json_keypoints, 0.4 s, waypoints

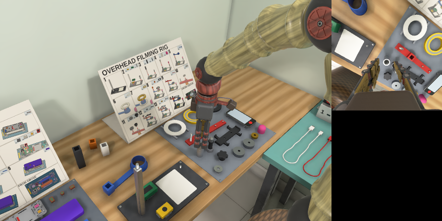R 461 -121 92, 0 0 -100, 58 -82 0, 47. Base. Camera 32 440 795, 57 -52 -64, -67 -74 0
{"arm": {"points": [461.0, -121.3, 212.1, 441.5, -93.8, 92.1, 480.2, -148.7, 92.1]}, "base": [0.0, 0.0, 0.000]}

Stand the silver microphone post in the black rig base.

{"arm": {"points": [460.5, -120.7, 178.0, 443.8, -95.8, 57.9, 478.4, -145.0, 58.0]}, "base": [-0.2, 0.0, 0.000]}
